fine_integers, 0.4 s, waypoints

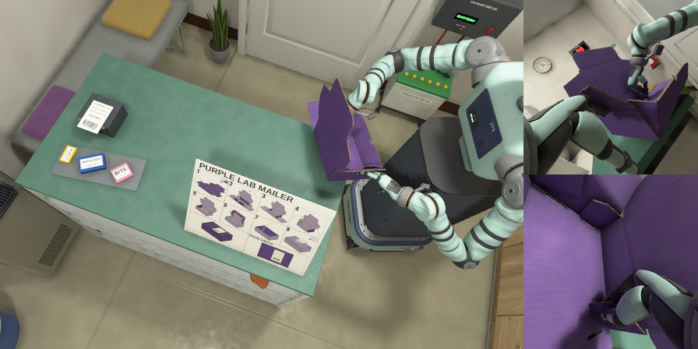R 529 -71 923, 20 -1 -98, 69 71 14, 0, tips 7 29 104, 17 37 103, 3 39 103. L 416 139 990, 38 -35 -86, -71 48 -51, 81, tips 13 11 103, 12 -89 104, 3 -91 105. Base. Camera 872 575 2101, -8 -38 -92, -100 1 8
52914,-7063,92291,11319,27271,1045,0,726,2859,10375,1726,3678,10348,274,3868,10343,41638,13893,98991,-13112,25460,-7459,8060,1255,1066,10318,1214,-8881,10378,291,-9071,10529,0,0,0

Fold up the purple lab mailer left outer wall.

53047,-6665,90963,11379,27524,884,0,1726,6359,8575,1526,1878,9248,437,3212,9893,40674,12584,97555,-10372,26214,-11188,8013,1261,1012,10325,2359,-9961,9804,343,-9004,10485,12,3,2
